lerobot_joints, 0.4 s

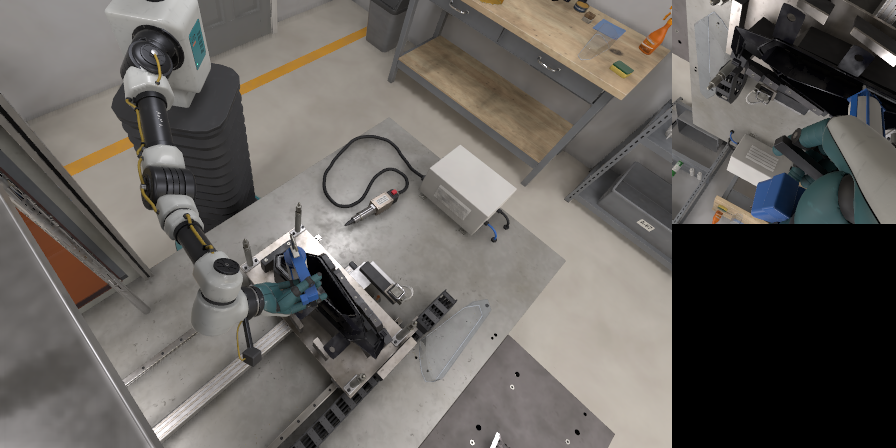R joints 55 63 41 90 -93 111, 508 -637 441, 81 58 10, 9 4 -100, 48, tips 6 17 126, 29 91 128, 3 70 126, -12 75 124, -23 85 110. Torso joints 465. Base. Camera 496 -915 1182, 4 51 -86, 99 12 11
{"j1.pos": 55.5, "j2.pos": 63.3, "j3.pos": 41.4, "j4.pos": 90.1, "j5.pos": -93.0, "j6.pos": 110.9, "grip.pos": 50, "thumb_x.pos": 6.4, "thumb_y.pos": 17.4, "thumb_z.pos": 126.3, "index_x.pos": 28.8, "index_y.pos": 91.3, "index_z.pos": 128.1, "middle_x.pos": 3.1, "middle_y.pos": 70.0, "middle_z.pos": 126.3, "ring_x.pos": -12.0, "ring_y.pos": 75.2, "ring_z.pos": 123.9, "little_x.pos": -23.4, "little_y.pos": 85.2, "little_z.pos": 109.5, "t1.pos": 464.7, "forward.pos": 0.0, "left.pos": 0.0, "turn_left.pos": 0.0}

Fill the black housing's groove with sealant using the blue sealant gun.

{"j1.pos": 55.7, "j2.pos": 63.3, "j3.pos": 41.5, "j4.pos": 90.1, "j5.pos": -93.6, "j6.pos": 112.0, "grip.pos": 33, "thumb_x.pos": 10.8, "thumb_y.pos": 35.0, "thumb_z.pos": 125.2, "index_x.pos": 26.8, "index_y.pos": 85.3, "index_z.pos": 129.1, "middle_x.pos": 3.4, "middle_y.pos": 59.7, "middle_z.pos": 123.8, "ring_x.pos": -12.0, "ring_y.pos": 65.2, "ring_z.pos": 122.9, "little_x.pos": -23.1, "little_y.pos": 78.5, "little_z.pos": 111.1, "t1.pos": 464.8, "forward.pos": 0.0, "left.pos": -0.1, "turn_left.pos": 0.0}
